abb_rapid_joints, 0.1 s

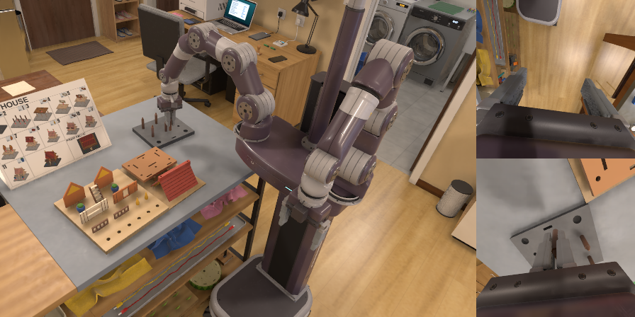R joints 86 35 36 77 1 33 19, 94 -613 113, 0 2 -100, 97 -25 0, 11. L joints 4 -5 12 133 1 39 -5, 301 203 298, 0 -1 -100, 0 100 -1, 94. Torso joints 835. Base. Camera 904 459 1013, -60 -49 -63, -70 71 11
T_ROB_R: MoveAbsJ [85.6,35.1,35.7,76.6,0.5,33.3,18.8], vmax, fine, tool0;
T_ROB_R: g_MoveTo 10.7;
T_ROB_L: MoveAbsJ [4.1,-4.6,12.2,133.1,0.7,39.1,-4.6], vmax, fine, tool0;
T_ROB_L: g_MoveTo 94.0;
Set_torso [834.6];
Set_base [0.0,0.0,0.0];

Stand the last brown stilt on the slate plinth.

T_ROB_R: MoveAbsJ [91.4,41.0,32.5,70.3,0.1,36.6,13.8], vmax, fine, tool0;
T_ROB_R: g_MoveTo 0.0;
T_ROB_L: MoveAbsJ [4.1,-4.6,12.2,133.1,0.5,39.0,-4.5], vmax, fine, tool0;
Set_base [0.0,0.2,0.0];
